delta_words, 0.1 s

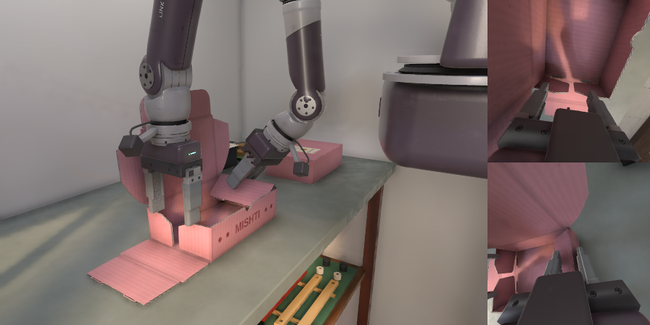R -13 251 729, -61 76 21, 55 22 81, 32. L -121 244 558, -1 100 0, 81 1 -59, 76. Base. Camera 318, 0 28 96, 100 1 0

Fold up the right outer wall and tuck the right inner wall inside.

R left 3 down 13 away 2 tipaway 4 cw 1 tipleft 1 close 7 L right 2 down 8 near 2 tipright 1 open 1 B500500500
